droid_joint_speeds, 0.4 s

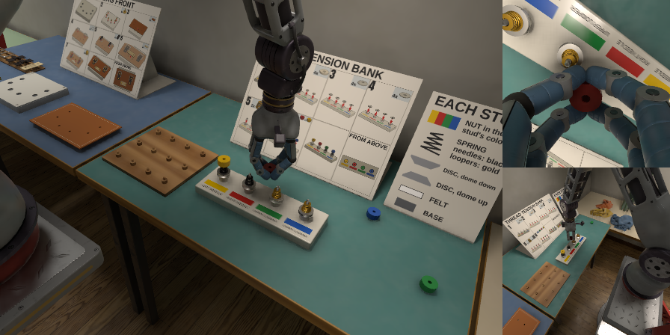R joints 19 42 113 0 25 -145, 649 -165 112, -1 0 -100, -59 81 1, 0, tips 19 -7 146, 18 7 146, -18 7 146, -18 -7 146. Torso joints 573. Base. Camera 120 -429 575, 68 40 -62, 55 -84 6

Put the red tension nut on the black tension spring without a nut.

[-0.16, -0.05, 0.12, 0.01, -0.08, -0.77, 1.00, 0.000, 0.000, 0.000, 0.000, 0.000, 0.000, 0.000, 0.000, 0.000, 0.000, 0.000, 0.000, 0.000, 0.000, 0.000, 0.000]
